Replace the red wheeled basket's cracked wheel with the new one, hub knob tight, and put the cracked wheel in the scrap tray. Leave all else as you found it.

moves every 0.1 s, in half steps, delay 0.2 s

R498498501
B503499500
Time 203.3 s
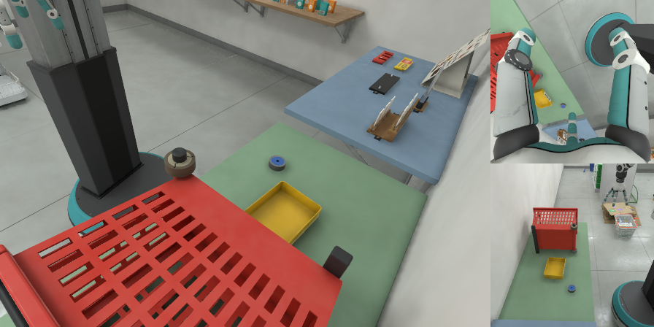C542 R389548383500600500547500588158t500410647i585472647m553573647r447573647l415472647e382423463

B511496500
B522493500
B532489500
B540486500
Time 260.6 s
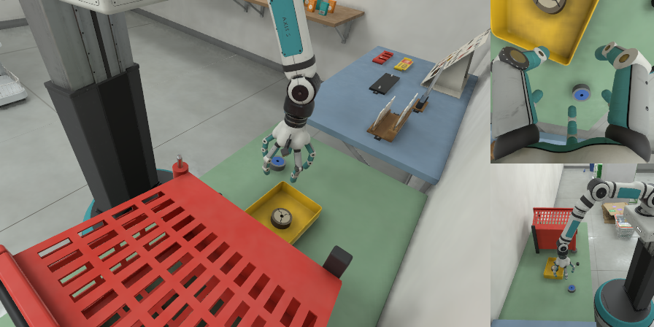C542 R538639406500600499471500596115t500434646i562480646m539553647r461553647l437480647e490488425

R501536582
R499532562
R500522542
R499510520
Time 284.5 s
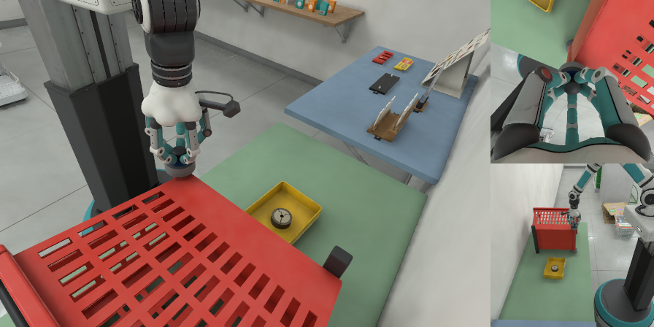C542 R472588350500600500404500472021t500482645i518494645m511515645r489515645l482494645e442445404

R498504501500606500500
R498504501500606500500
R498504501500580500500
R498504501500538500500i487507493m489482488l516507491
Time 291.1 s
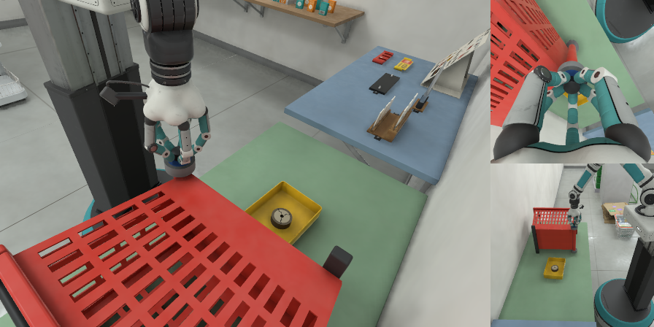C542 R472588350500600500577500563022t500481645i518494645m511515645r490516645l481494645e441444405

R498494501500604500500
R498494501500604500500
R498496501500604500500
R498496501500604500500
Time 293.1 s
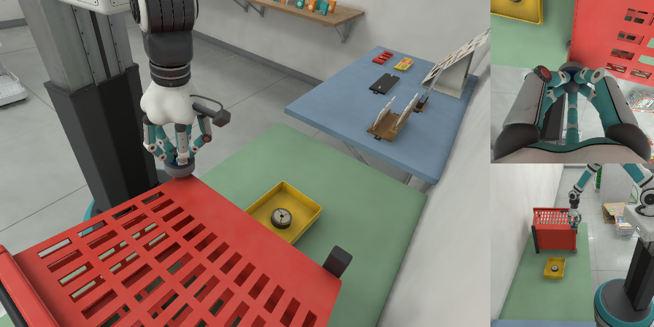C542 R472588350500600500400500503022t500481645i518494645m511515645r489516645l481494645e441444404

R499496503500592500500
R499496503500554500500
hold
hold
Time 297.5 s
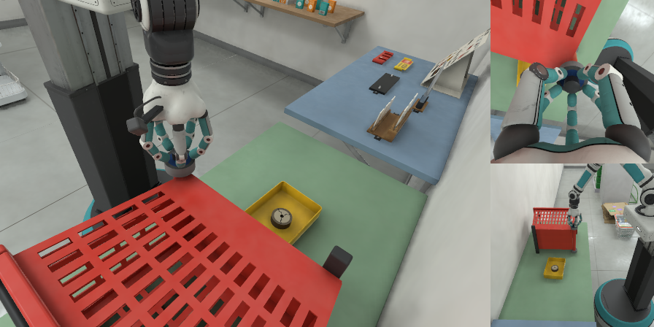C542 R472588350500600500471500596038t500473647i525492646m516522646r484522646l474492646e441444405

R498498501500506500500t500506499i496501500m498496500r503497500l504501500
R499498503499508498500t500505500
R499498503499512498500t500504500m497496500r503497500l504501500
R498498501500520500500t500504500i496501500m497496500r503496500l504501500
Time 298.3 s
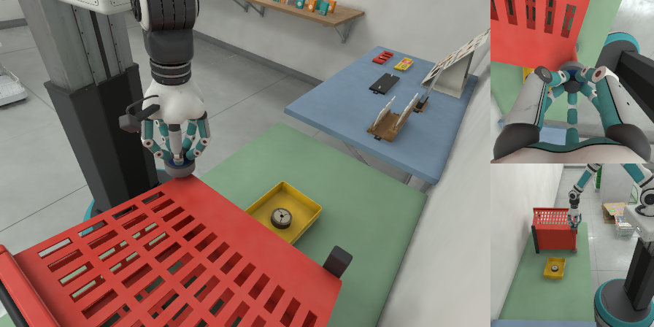C542 R472588350500600500488500599026t500479647i520493646m513517647r488517647l479493646e441444405

R498498501500604500500t500514493i483506490m488485489r510484489l518506490
R498496501500604500500t500513493l517505490
R498496501500604500500
R498496501499604498500i485505491
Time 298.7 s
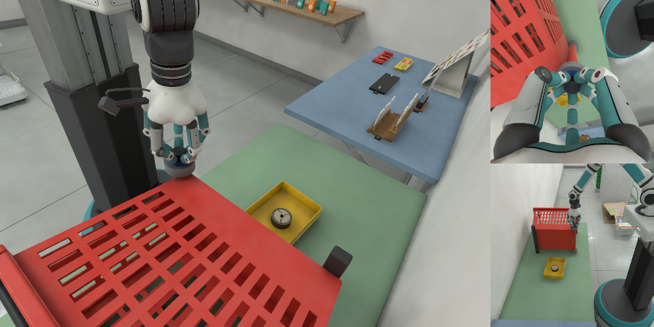C542 R472588350500600500555500584022t500481645i518494645m512515645r489516645l481494645e441444404

R498496501499606498500
R500496500500606500500
R500496500500604500500
R498496501500604500500
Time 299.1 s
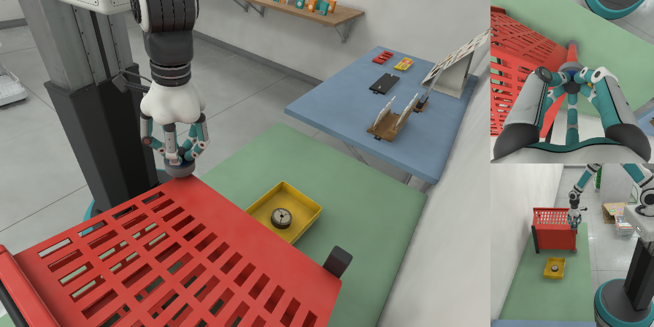C542 R472588350500600500598500522022t500481645i518494644m512515645r489516645l481494645e441444404

R498496501500604500500
R498496501500604500500
R498496501499604498500
R497496499499606498500
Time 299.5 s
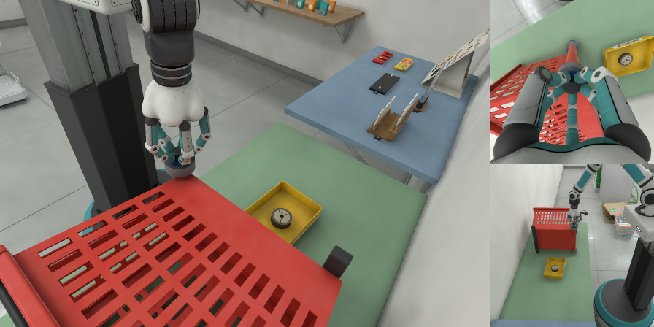C542 R472588350500600500585500448022t500481645i518494644m512515645r489516645l481494645e442444404

R497496499500606500500m487487490l517504490
R498496501500604500500
R498496501500604500500
R498496501500604500500
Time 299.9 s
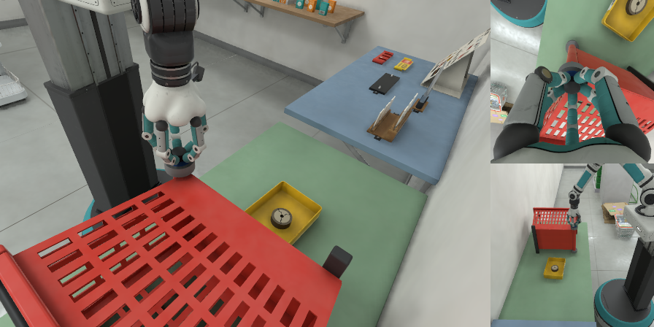C542 R472588350500600500524500403022t500481645i518494644m512515645r489516645l481494645e442444404

R498496501500604500500
R498496501500604500500i486506492r509485491
R497496502500604500500
R497496502500604500500
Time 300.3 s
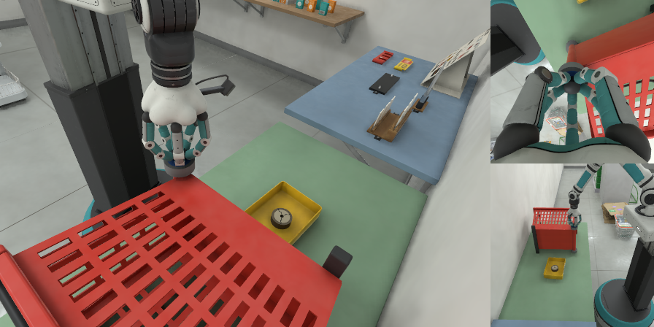C542 R472588350500600500450500413022t500481645i518494644m511515645r489516645l481494645e442444404

R497496502500606500500
R497496502500606500500
R498496504498604501500
R499496503498604501500
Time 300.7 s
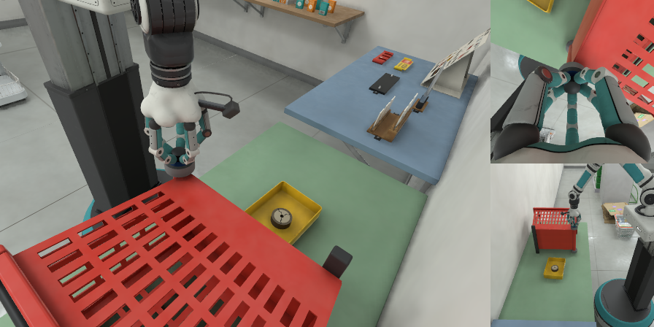C542 R472588350500600501404500473022t500481645i518495644m511515645r488516645l481494645e441445404

R499496503500604500500
R499496503500604500500
R499496503500578500500i486504492m488487490r510485490l516505490
R499496503500536500500
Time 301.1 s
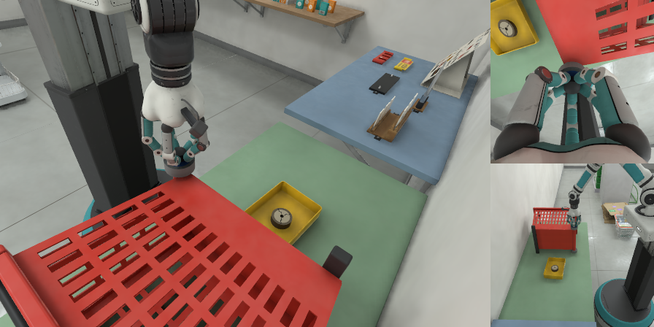C542 R472588350500600500412500548022t500481645i518495644m511515645r488516645l482494645e441444404

hold
hold
R499496503499496498500t500509495i490503495m491491494r507489494l512504494
R499496503499494498500t500503499i497501499m497497499r502497499l504501499
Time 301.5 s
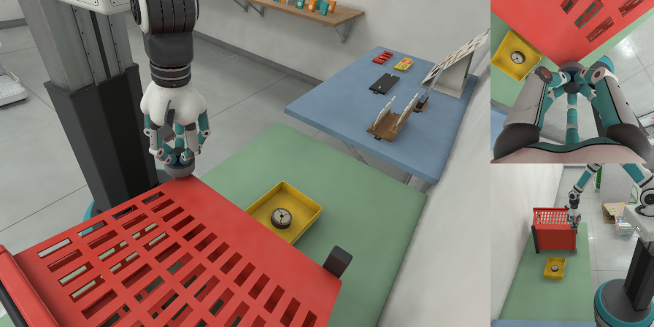C542 R472588350500600500434500575022t500481645i518494644m511515645r488516645l481494645e442445404

R499496503500492500500t500499500i501500500m501500500r500501500l499500500
R499496503500490500500
R499498503500482500500t500499499m500500499r500501499l499500499
R498498501500468500500i500499499m500500499r499500499
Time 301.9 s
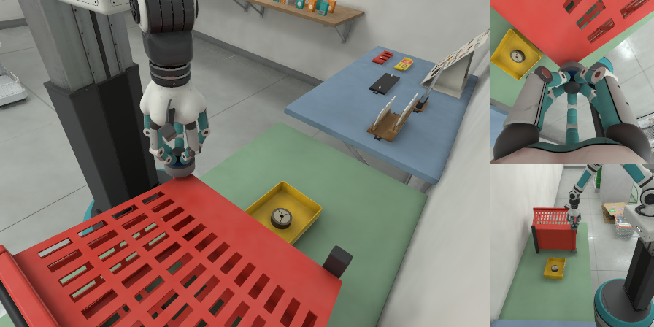C542 R472588350500600500431500573024t500480646i519494645m512516646r488517646l481493646e441444404

R498498501500438500500t500497500i502498500m501502500r498503500l497499500
R498498501500412500500t500497500i503498499m502502499
R499498503500398500500r499502500
R498498501500396500500t500498500i502499500m502502500r499501500
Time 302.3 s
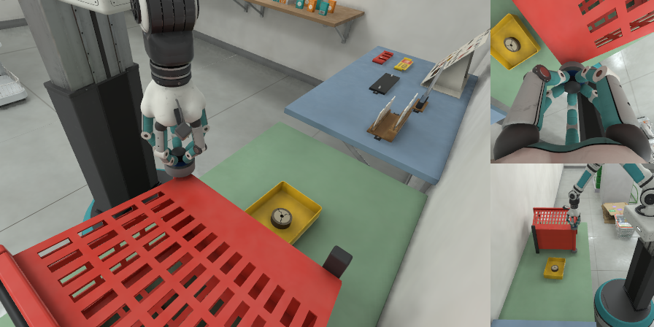C542 R472588350500600500415500552027t500479645i520494645m513518645r487518645l479493645e441444404

R497498502500396500500t500498501i502499502m502502501r499501501l498500501
R497498502500396500500t500498501i502499502m501502502r499502501
R498498501500394500500t500498501m501502501l498499501
R498498501500394500500i501500501l498499501
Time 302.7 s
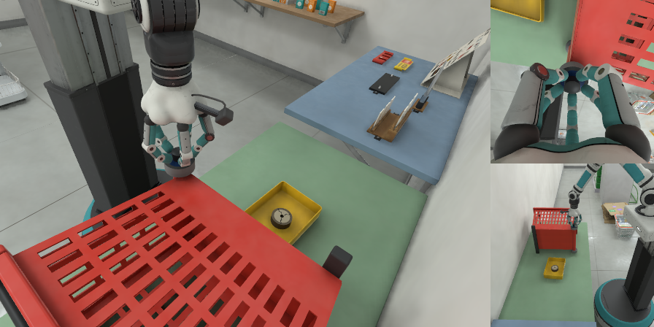C542 R472588350500600500402500479033t500475646i523492645m515520645r485520645l477492645e442444404

R498498501500396500500
R498498501500396500500
R498498501500396500500
R498498501500396500500
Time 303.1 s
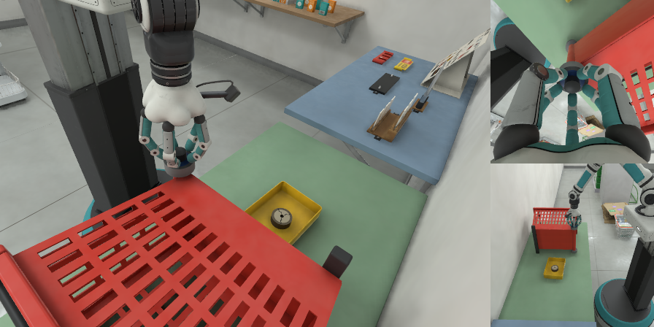C542 R472588350500600500445500417037t500474646i525492647m516522646r485522646l475492647e442444404

R498498501500396500500
R498498501500396500500
R499498503500396500500
R499498503500394500500
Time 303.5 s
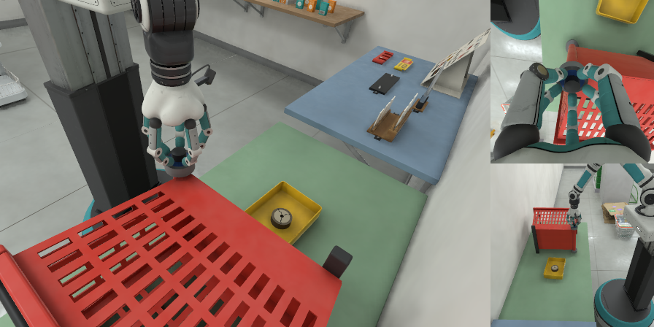C542 R472588350500600500519500402037t500474647i525492647m516522646r485522646l475492647e441444404

R498498501500394500500
R498498501500396500500
R498498501500396500500
R498498501500396500500
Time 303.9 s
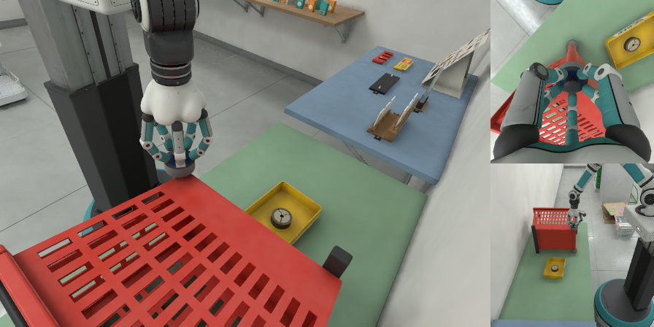C542 R472588350500600500582500443037t500474647i525492647m516522646r485522646l475492647e441444405

R498498501500396500500
R498498501500396500500
R498498501500396500500
R498500501498396501500
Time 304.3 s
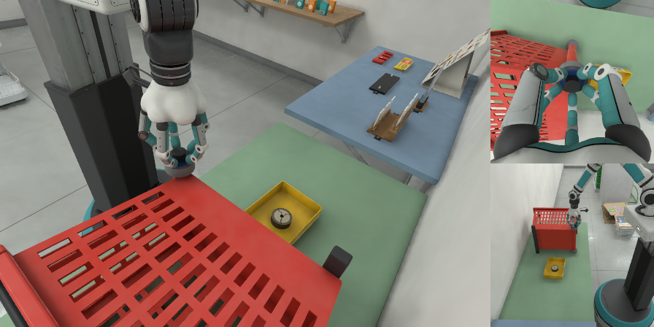C542 R472588350500600500599500516037t500474647i525492647m516522646r485522646l475492647e441444404

R498500501498394501500
R498498504500394500500
R499498503500396500500
R498498501500396500500
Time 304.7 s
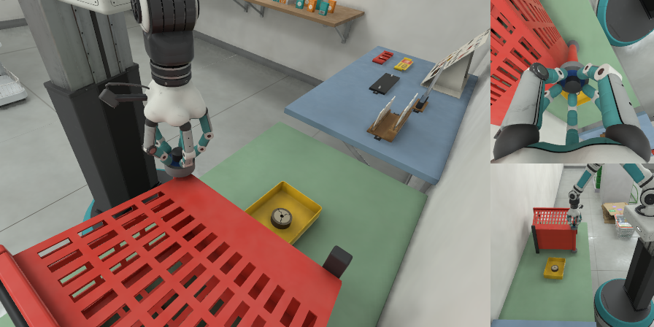C542 R472588350500600500559500581037t500474647i525492647m516522646r485522646l475492647e442444404

R498498501500396500500
R498498501500422500500
R498498501500464500500
hold
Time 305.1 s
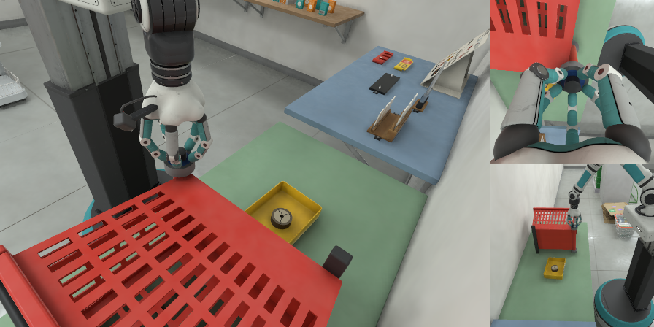C542 R472588350500600500486500599037t500474647i525492647m516522646r485522646l475492647e442444404

hold
R497498502500504500500t500502500i498501500m499499500r500499500l502501500
R497498502500508500500t500505500i495502500m498497500r502496500l505502500
R499498503499510498500i495502500
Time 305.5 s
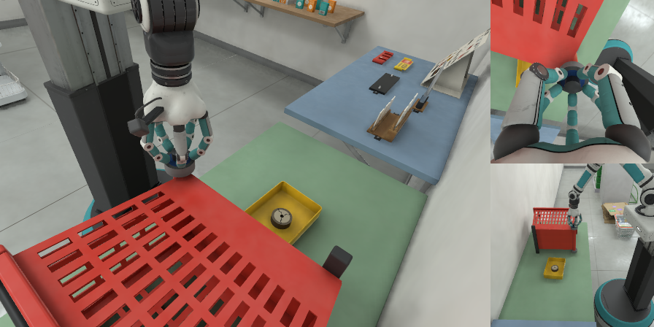C542 R472588350500600500471500596037t500474647i525492647m516522646r485522646l475492647e442444404

R499498503499512498500t500505500i495502500m498497500r503497500l505502500
R498498501500520500500t500504500i496501500m498497500r503496500l504501500
R498498501500532500500t500501500m498497500
R498498501500560500500t500503498i495502497m498497498r502497498l505501497
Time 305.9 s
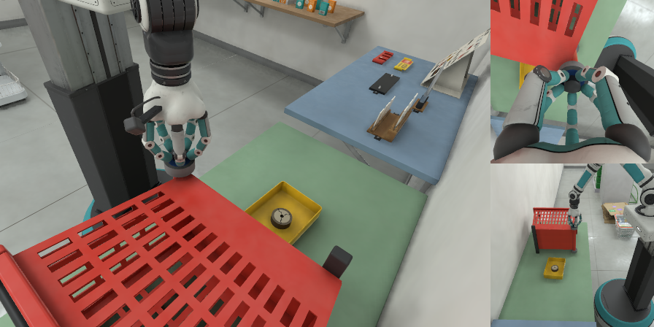C542 R472588350500600500477500597029t500478647i521493647m514519646r487518646l479493647e441444405

R498498501500588500500t500508495i487505493m494491494r506491494l512504493
R498498501500602500500t500513493i481507489m490487491r510486490l518506489
R498498501500604500500t500514492i480508487m489486490r511485489l520506488
R499496503500604500500t500513493r510485489
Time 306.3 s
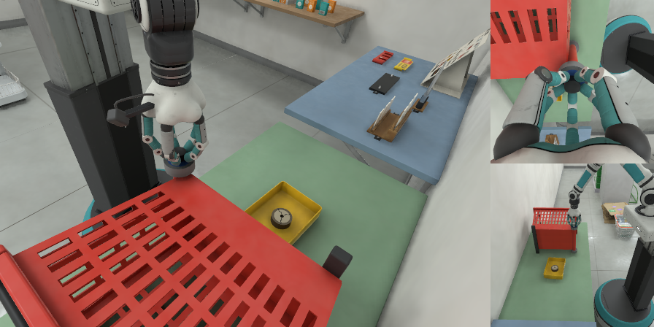C542 R472588350500600500519500598024t500480646i519493647m512516645r489516646l481494646e441444404

R499496503500604500500l519504489
R499496503500604500500
R499496503500606500500r510485490
R499496503500606500500
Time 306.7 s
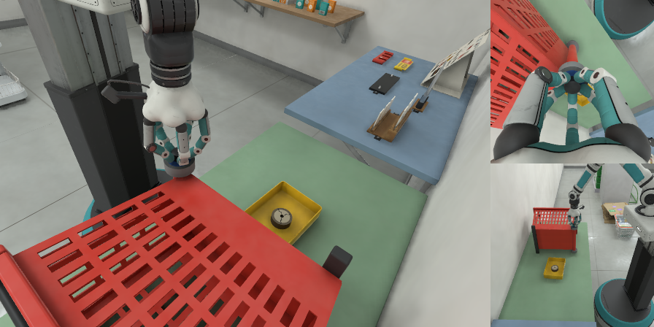C542 R472588350500600500582500557022t500481645i518494646m511516645r489516645l482495646e442444404

R499496503500604500500
R498496501500604500500
R498496501499604498500
R498496501499604498500
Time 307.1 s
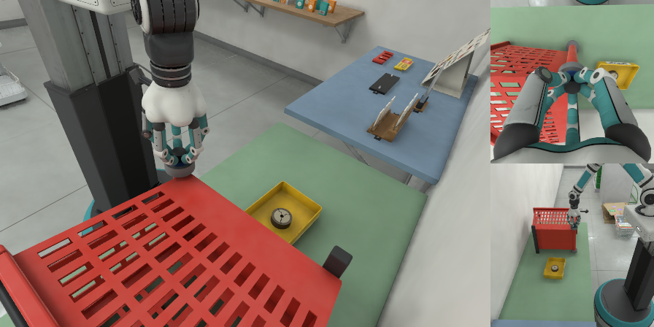C542 R472588350500600500599500483022t500481645i518494646m511516645r489516645l482495646e442445404

R498496501500604500500
R498496501500606500500
R498496501500606500500i481508488m491486491
R498496501500604500500
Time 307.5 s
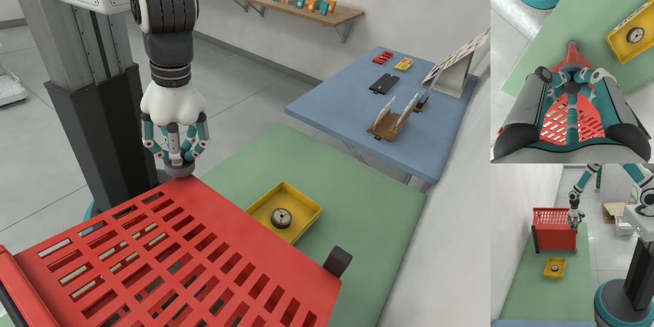C542 R472588350500600500559500420022t500481645i518494646m511516645r489516645l482495646e442444404

R498496501500604500500
R498496501499604498500
R498496501499604498500
R498496501500604500500
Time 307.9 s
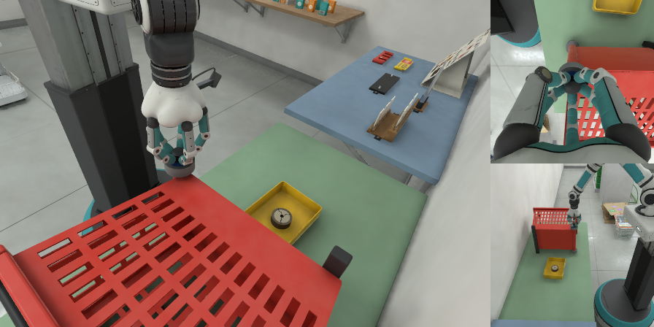C542 R472588350499600500486500401022t500481645i518494646m511516645r489516645l482495646e442445404

R498496501500604500500
R498496501500606500500
R498496501500606500500r509484490l520503489
R498496501500604500500
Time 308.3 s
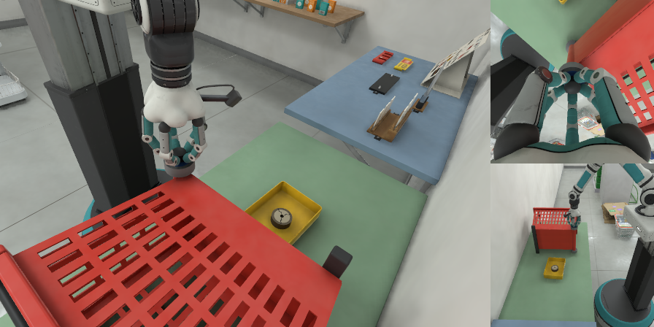C542 R472588350500600500421500438022t500481645i518494646m511516645r489516645l482495646e442445404

R498496501500604500500
R498496501500604500500
R498496501498604501500
R498496501498604501500i481508488m492486492l519505489
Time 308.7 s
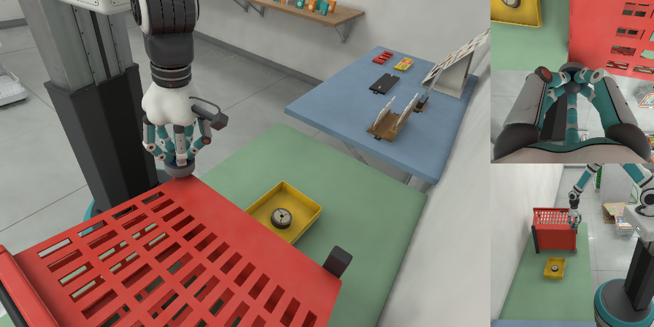C542 R472588350500600501401500511022t500481645i518494646m511516645r488515645l482494646e442445404

R498496501499578498500
R497496502499536498500
R497496502500510500500
hold
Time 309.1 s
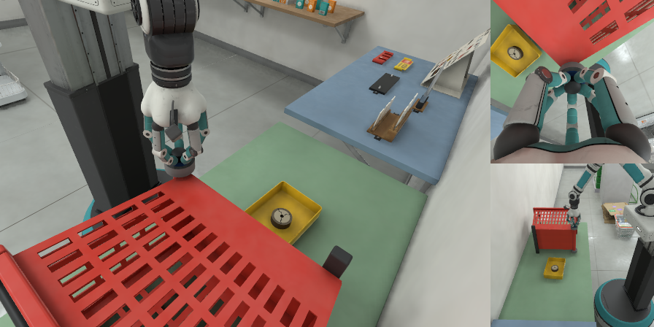C542 R472589350500600500431500572022t500481645i518494646m511516645r488515645l482494646e442445404

Rt500512494i482508488m493487492r510486490l518505489
R498496501500496500500t500506497i491504495m497493496r505493496l509503495
R498496501500494500500t500500499i500500501m500500501r500499500l501500500
R498496501500492500500t500499500i501500500m500501500r499500500l500499500
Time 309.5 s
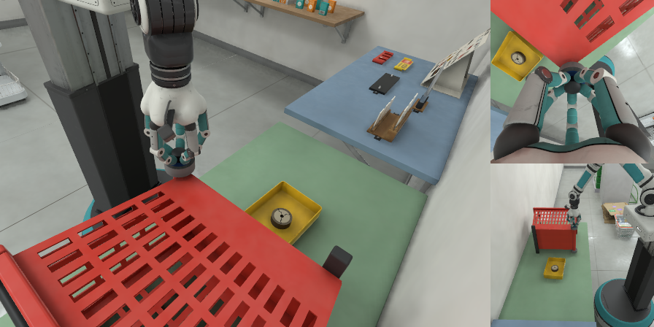C542 R472589350500600500434500575022t500481645i518494646m511516645r488515645l482494646e441445404

R498496501500492500500m501500500r500501500l500499500
R499498503500486500500t500499500i500500499m501500499r500501499l500500499
R499498503500476500500i501499499m501501499r500501499l499500499
R498498501500452500500t500496499i503498499m502503499r498503499l497499499
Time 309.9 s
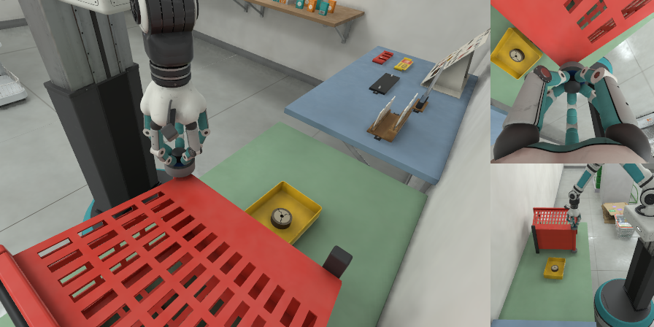C542 R472588350500600500431500572026t500479646i520494647m512518646r487517646l480493647e441444404

R498498501500422500500m502503500l496499500
R497498502500402500500t500498500i503499500m502502500r499502500
R497498502500398500500t500499501i503499501m501501501r499501501l497500501
R498498501499398498500t500499501m501500501r499501501
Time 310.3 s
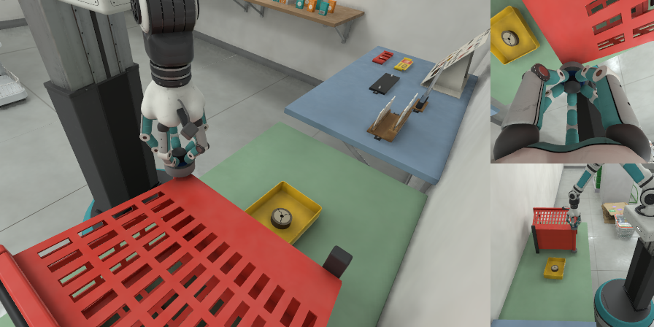C542 R472588350500600500410500543031t500476645i522493646m513520645r486519645l478492646e442445404

R499498503499398498500t500498501m501501502
R498498501500398500500r500501501
R498498501500396500500
R498498501500396500500
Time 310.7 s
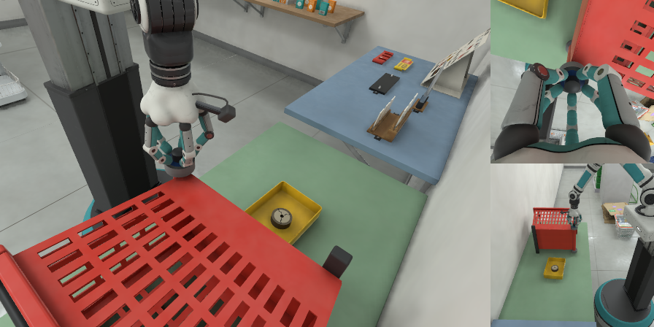C542 R472588350500600500405500470034t500475646i524492646m515521646r485520646l476492646e441444404

R498498501500398500500
R498498501500398500500
R498498501500398500500
R498498501500398500500
